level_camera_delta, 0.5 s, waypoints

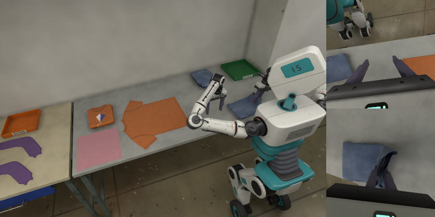R 646 1091 1227, -27 96 -9, 91 28 29, 21. L 276 975 1024, -1 100 0, -95 -1 -30, 90. Base. Camera 1936, -5 67 74, 100 8 0

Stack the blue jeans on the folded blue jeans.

R504426503504497491490 L500500500 B500500500
